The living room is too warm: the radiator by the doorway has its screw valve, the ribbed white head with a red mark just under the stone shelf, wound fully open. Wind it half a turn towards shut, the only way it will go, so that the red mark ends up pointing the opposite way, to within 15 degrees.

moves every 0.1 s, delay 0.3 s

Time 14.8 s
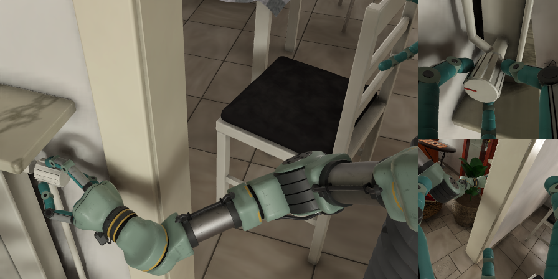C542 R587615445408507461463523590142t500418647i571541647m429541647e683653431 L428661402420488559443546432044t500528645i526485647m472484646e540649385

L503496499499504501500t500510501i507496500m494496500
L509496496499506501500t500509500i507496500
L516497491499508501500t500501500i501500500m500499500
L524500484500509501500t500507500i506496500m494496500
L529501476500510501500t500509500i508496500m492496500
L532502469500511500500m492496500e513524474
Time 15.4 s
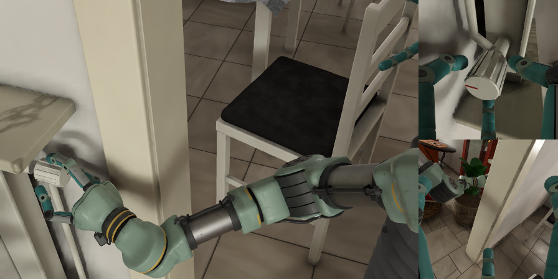C542 R587615445408507461463523590142t500418647i571541647m429541647e683653431 L429661402422488562440545434061t500538646i533481647m466481647e540650383

L532501465500511500500e512524471
L529501465500509500500i502499500e511521472
L525500470500507501500i501499500
L517500479
hold
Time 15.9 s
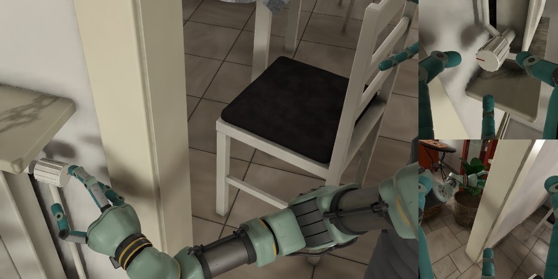C542 R587615445408507461463523590142t500418647i571541647m429541647e683653431 L443662390434488574430544444079t500547646i541477647m459476647e547662371

L503499496500501500500
hold
hold
hold
hold
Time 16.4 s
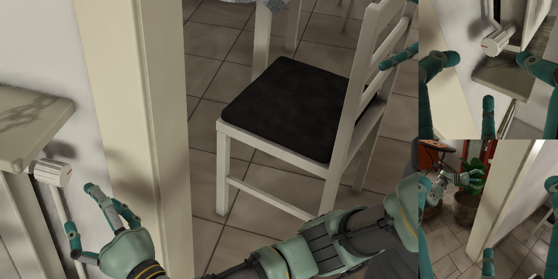C542 R587615445408507461463523590142t500418647i571541647m429541647e683653431 L448662383438488577427544448080t500548646i541476647m459476647e549665366

hold
L500499499
hold
hold
L500499499
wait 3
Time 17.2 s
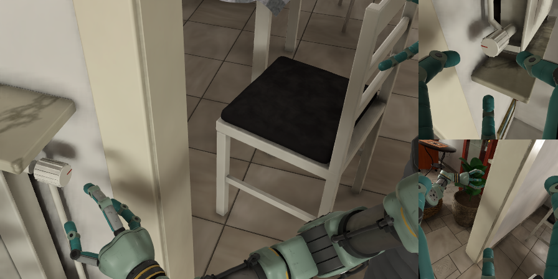C542 R587615445408507461463523590142t500418647i571541647m429541647e683653431 L448662383438488577427544448080t500548646i541476647m459476647e549665366

hold
hold
hold
hold
hold
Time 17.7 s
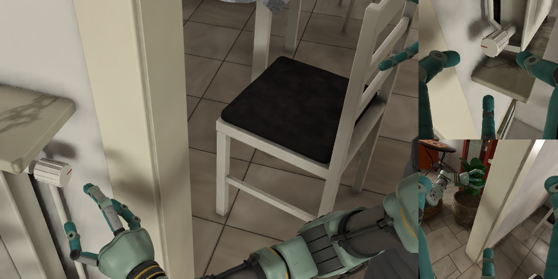C542 R587615445408507461463523590142t500418647i571541647m429541647e683653431 L448662383438488577427544448080t500548646i541476647m459476647e549665366

hold
hold
hold
hold
hold
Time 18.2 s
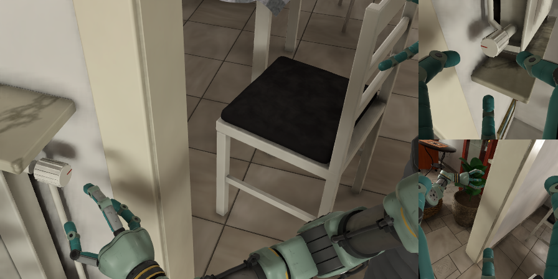C542 R587615445408507461463523590142t500418647i571541647m429541647e683653431 L448662383438488577427544448080t500548646i541476647m459476647e549665366

done
